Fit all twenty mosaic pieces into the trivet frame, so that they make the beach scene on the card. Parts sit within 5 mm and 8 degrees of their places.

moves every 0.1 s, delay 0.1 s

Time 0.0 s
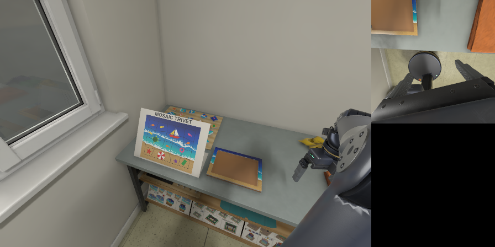C537 R612624331500600500600500496110e558536274 E502537

hold
R500497500
R500490500e500491500
R500482499e500482500
R500477499e500478500
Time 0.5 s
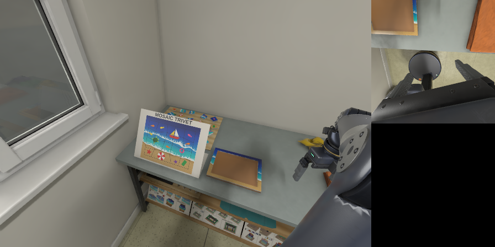C537 R612623331500600500600500496110e558537274 E502537

R500478500e500479500
R500481500e500480501
R500489500e501485501
hold
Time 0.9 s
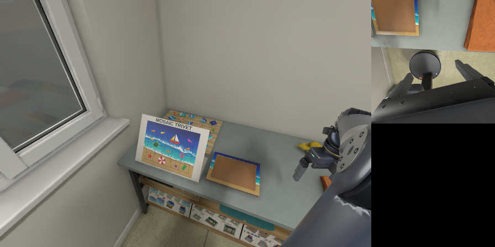C537 R612623331500600500600500496110e558537274 E502537

hold
hold
hold
hold
B501501499
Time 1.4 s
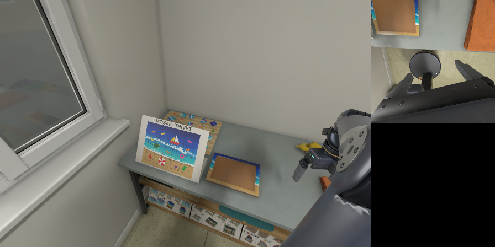C537 R612624331500600500600500496110e558536274 E502537

B504506497
B509513494
B515519491
B520525488
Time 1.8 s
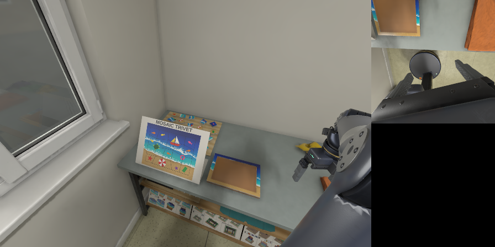C537 R611624332499600500600501496110e558536274 E502537

B524531485
B528536482
B532541480
B534544479
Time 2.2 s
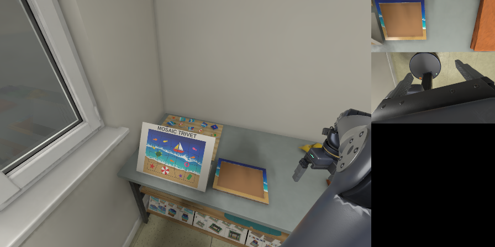C537 R612624332500600500600500496110e560536272 E502537

B538548476
B540550475
B542554473
B543555473
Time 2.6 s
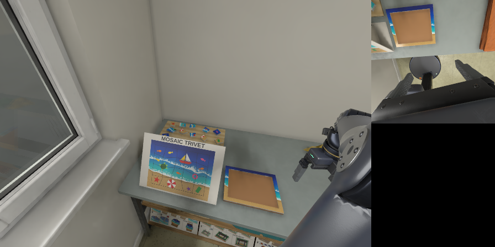C537 R611624332499600500600501496110e558536274 E502537

B544556473
R500500500 B544556473
B542553474
B541553474
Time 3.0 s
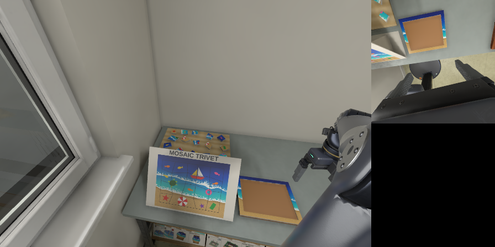C537 R612624331500600500600500496110e559536274 E502537

B539550476
B537547477
B533542479
B530539481
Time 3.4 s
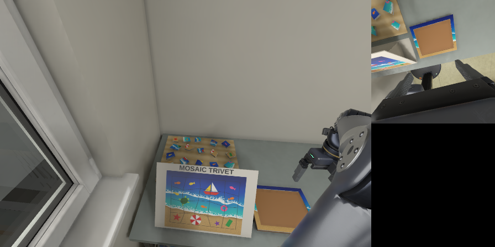C537 R612624331500600500600500496110e561536272 E502537

B526534483
B522528486
B517522489
B513517492
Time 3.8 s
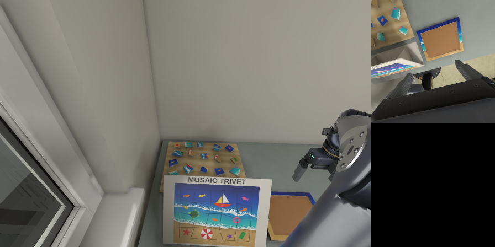C537 R612624331500600500600500496110e559536273 E502537

B508510495
hold
hold
hold
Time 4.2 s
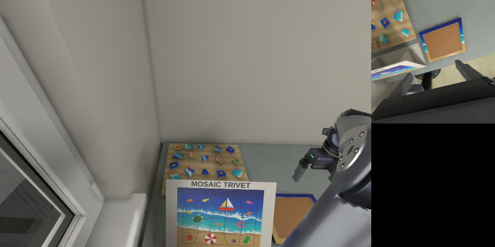C537 R612624331500600500600500496110e558536274 E502537

hold
hold
E490505
E464518
E432535
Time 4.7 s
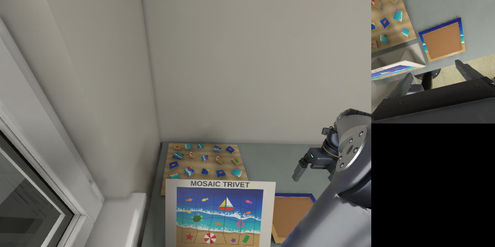C537 R611624332500600500600500497110e558536274 E502537

E407548
E399552
E413544
E444529
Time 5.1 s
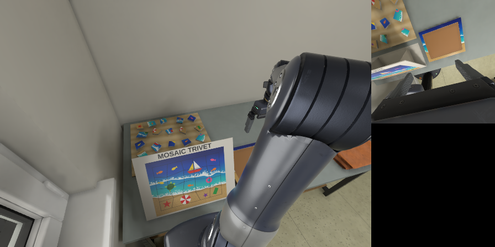C546 R578621359500600500597500524110e543533289 E486545

hold
hold
hold
hold
